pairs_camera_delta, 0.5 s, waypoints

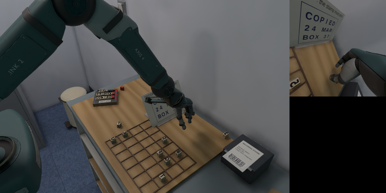R 165 105 817, 24 90 36, 62 -43 66, 17, tips 15 25 125, 15 69 126, 6 43 74. Base. Camera 655, -6 -81 -58

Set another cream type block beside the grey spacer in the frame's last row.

position x=+150 y=+19 z=-3 rotation rx=-0.2 ry=+5.0 rz=+2.4 grip=-1 thumb thumb_x=+0 thumb_y=+0 thumb_z=+0 index index_x=+0 index_y=+0 index_z=+0 middle middle_x=+0 middle_y=+0 middle_z=+0 | base forward=+0 left=+0 turn_left=+0.0
